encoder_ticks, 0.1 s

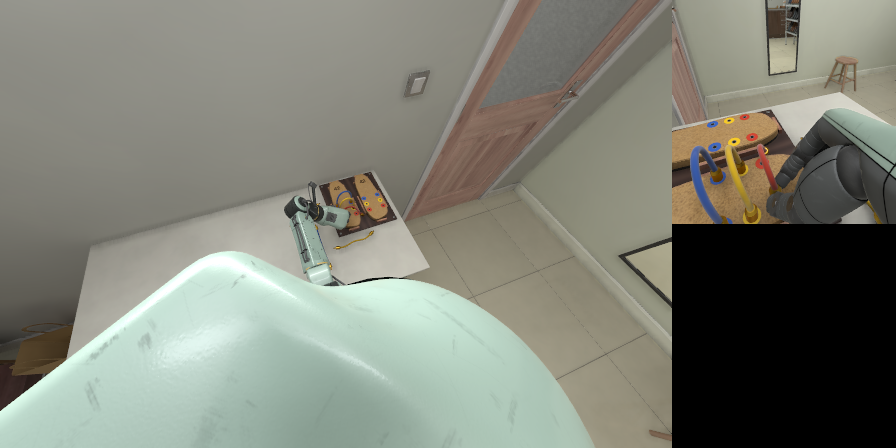R joints -63 17 76 -47 -95 139, 484 383 889, 50 22 -84, 37 -93 -3, 1, tips 20 42 149, 22 70 151, 8 54 76, -13 52 67. Torso joints 758. Base. Head 43 60. Camera 79 46 1721, 37 34 -87, 68 -74 0
1336,2237,2916,1513,971,3632,1,20,42,149,22,70,151,8,54,76,-13,52,67,758,0,0,2048,2532,2732

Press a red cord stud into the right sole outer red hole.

1335,2235,2902,1514,980,3644,0,22,55,145,24,57,147,8,54,76,-13,52,67,758,0,0,2048,2532,2732
